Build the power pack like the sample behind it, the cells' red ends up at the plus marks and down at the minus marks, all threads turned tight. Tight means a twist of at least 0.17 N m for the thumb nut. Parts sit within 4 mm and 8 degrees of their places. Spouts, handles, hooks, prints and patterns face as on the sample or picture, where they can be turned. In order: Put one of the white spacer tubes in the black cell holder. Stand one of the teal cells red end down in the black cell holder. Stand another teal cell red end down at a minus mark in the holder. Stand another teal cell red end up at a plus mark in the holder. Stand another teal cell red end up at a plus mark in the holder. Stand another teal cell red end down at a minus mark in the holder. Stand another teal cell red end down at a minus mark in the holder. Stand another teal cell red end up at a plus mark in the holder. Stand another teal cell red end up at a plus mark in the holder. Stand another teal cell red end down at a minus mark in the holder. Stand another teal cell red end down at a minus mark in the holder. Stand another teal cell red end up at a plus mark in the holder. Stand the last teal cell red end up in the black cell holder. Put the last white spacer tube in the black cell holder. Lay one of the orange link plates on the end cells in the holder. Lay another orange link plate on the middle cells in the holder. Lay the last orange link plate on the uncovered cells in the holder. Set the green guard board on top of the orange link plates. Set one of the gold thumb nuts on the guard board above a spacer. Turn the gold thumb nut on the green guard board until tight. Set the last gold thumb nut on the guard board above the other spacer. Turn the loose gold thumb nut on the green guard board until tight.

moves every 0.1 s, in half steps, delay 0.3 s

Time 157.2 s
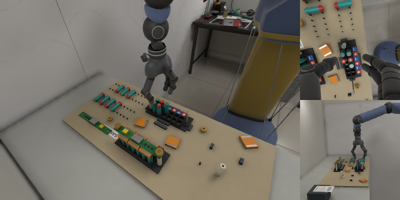C543 R502605376504600503577495564072t500452677i515546678m485547678e503485474

R428524565
R428524565498496501500
R432524562500494503500e501516542
R441526555498494504500e501512529
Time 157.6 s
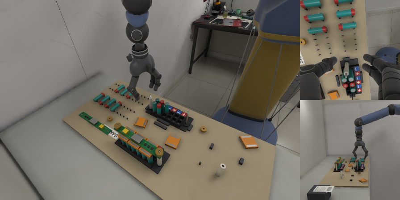C543 R487612390503600502574496567074t500451677i515548678m485548678e503489487

R453522544
R473516527500498503500
R487510512
hold
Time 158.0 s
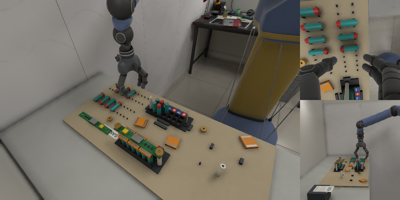C543 R471619404502600501571498570074t500451677i515548678m485548678e503494498

R501498502
hold
hold
hold
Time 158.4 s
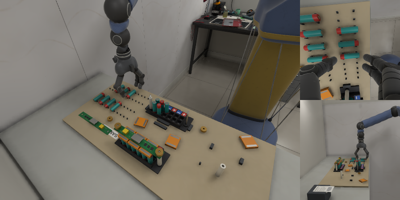C543 R469620405501600502571498570074t500451677i515548678m485548678e503494499

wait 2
R504502499
R506510501500502500500
R504518502
R503522500499504498500
R502518499
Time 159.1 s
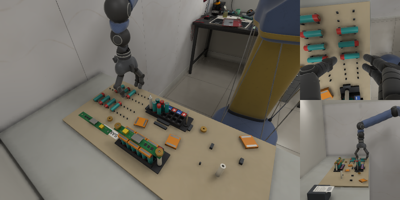C543 R469621405501600502571498570074t500451677i515548678m485548678e503495499

R503510500
hold
hold
R503498500
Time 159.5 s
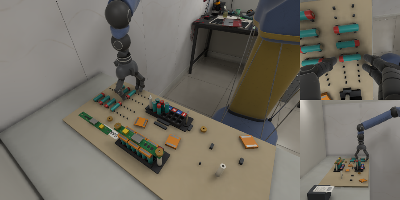C543 R469626405502600501573498569074t500451677i515548678m485548678e503496497

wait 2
Rt500508500i500492500m500492500
Rt500512500i500488500m500488500
Rt500503500i500499500m500499500
Rt500504499i500498500m500498500
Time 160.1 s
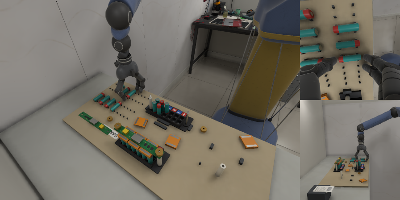C543 R469626405502600501573498569074t500451677i515548678m485548678e503497497

Rt500507498i500496499m500497499
Rt500512498i500491499m500492499
Rm500493499
Ri500490499m500494500
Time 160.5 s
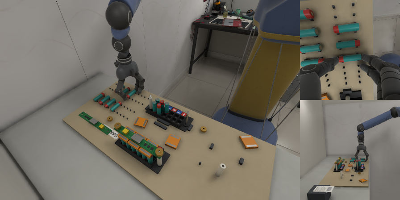C543 R469626405502600501573498569063t500456677i515542678m485542678e503497498

R503492500t500509498i500489498m500494499
R503486500i500488498
R510480500
R526474498501498502500
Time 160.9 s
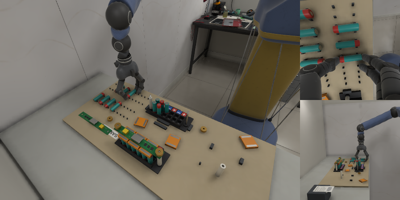C543 R469626405502600501573498569057t500460676i515542678m485538678e503497497

R551476495501496502500
R579484490500494500500e501494504
R596492489500492500500e500496497
R603496489502490499500e499500496
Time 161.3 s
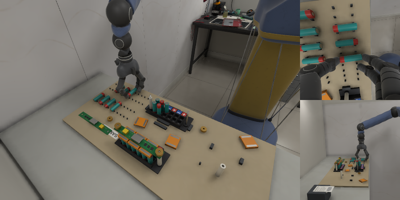C543 R471623405501600501572498569054t500461676i515542678m485533677e503496499

R597502491502492499500e499504491
R576508492499494498500e499504488
R549512496499496498500
R523514498
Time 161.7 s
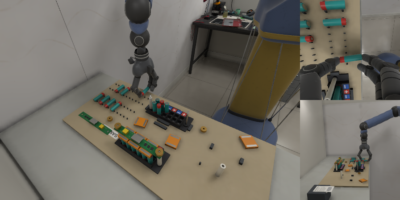C543 R490621403501600502568498573054t500461676i515542678m485533677e503495500

R509512499
R503508500
R502504503
hold
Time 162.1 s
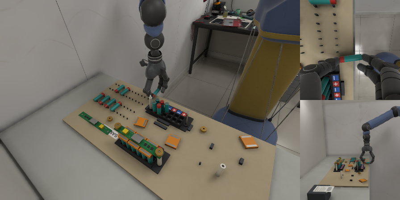C543 R502624401501600501566499575054t500461676i515542678m485533677e503495499

R503496500
hold
hold
hold
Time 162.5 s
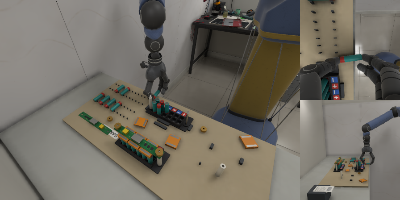C543 R502626401501600501566498575054t500461676i515542678m485533677e503496498

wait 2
Rt500504499i500494499
Rt500499500i500499500
Rt500499500i500501500m500502500
Rt500498500i500503500m500503500
Rt500497500i500504500m500505500
Rt500495500i500505500m500509501
Ri500502500m500509501
Ri500499500
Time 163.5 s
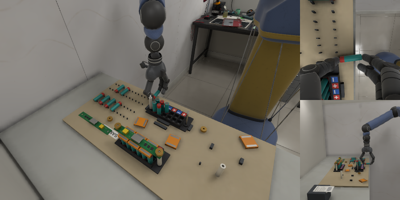C543 R502626401501600501566498575058t500459676i515544678m485534677e503496498

hold
hold
R503494500
R503488500
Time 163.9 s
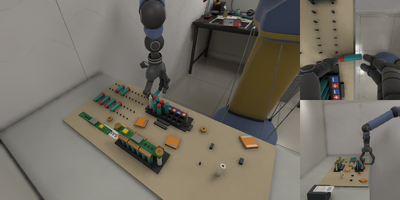C543 R502626401501600501566498575068t500454676i515547678m485543678e503496498

R503482500m500501501
R504478502
R503476500
R503480500t500500501
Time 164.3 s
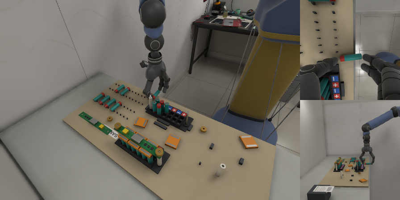C543 R502625401501600501566498575068t500454676i515546678m485544678e503496498

R503486500
hold
hold
hold
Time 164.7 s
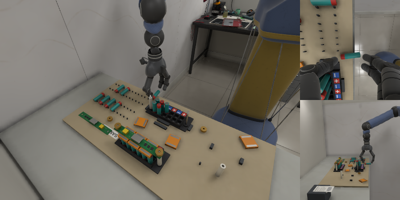C543 R502621401501600501566498575069t500454676i515546678m485545678e503495500

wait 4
R502496503498504501500t500509500i500491500m500491500
R504494505494508502500t500512500i500488500m500488500
R506494508485514503500t500513500i500488500m500488500
R507496512479522505500t500513500i500487500m500487500
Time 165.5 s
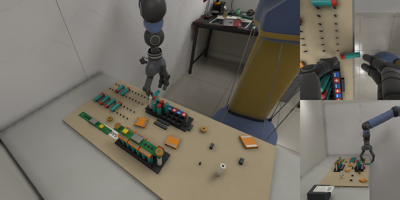C543 R502621401501600501566498575068t500454677i515545678m485545678e503495500

R506496515476526508500t500502499i500498499m500498499e517540594
R506494515473528507500t500505499i500495499m500495499
R507494517473528507500t500504500i500494500m500495500
R506494515473528507500t500505499i500496499m500496499
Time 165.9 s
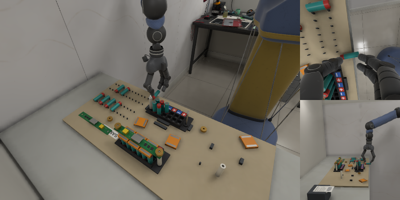C543 R502620403497599490575509565037t500470677i515530678m485530679e505498510

R508496514473528507500t500507498i500495499m500495499
R508496514473528507500t500501500i500499500m500499500
R506496515472526506500t500503500i500498500m500497500
R506498515471526504500t500498501i500499501m500500501
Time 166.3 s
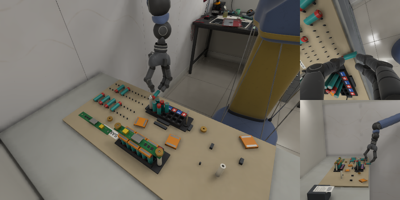C543 R503620405487595472586524545029t500474676i515526677m485526678e510505530

R507500517470524502500t500501500i500499500m500499500
R508502514467522499500t500498501i500500501m500501501
R508504514466522498500
R506506515466520498500e550526575
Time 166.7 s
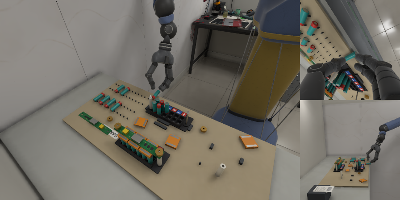C543 R504619408477587457592534520025t500476676i515524678m485524678e517510546

R506506515465520496500e547520565
R508506514465520496500e534500547
R508508514465520496500e519484526
R507508512465520496500e504474509
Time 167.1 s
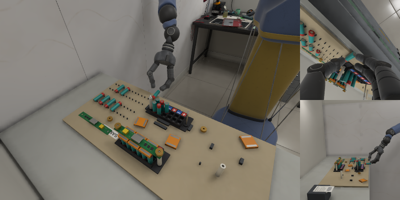C543 R504621411469576442594535496027t500475677i515524678m485525679e526514561

R507506512465518496500e495482494
R507506512465518496500e486488481
R505508511465516496500e475492466
R505510506464512494500
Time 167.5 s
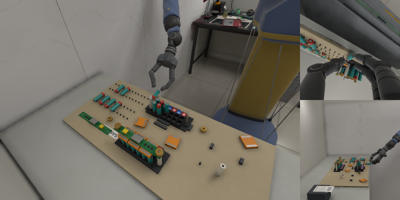C543 R505622413462561431592527473027t500475677i515524678m485525679e530512567

R505512504463510493500
R504510502461510491500
R503510500461508491500
R504512499463508493500
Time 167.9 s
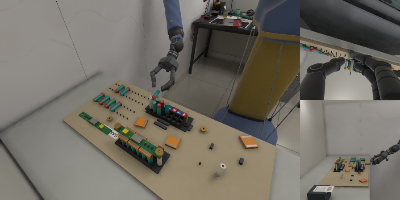C543 R505623415456544422590513458027t500475677i515524678m485525679e526510562

R504510499463508493500
R506510498461508491500
R505508496468508494500e469562399
R504506495475506496500e484560430
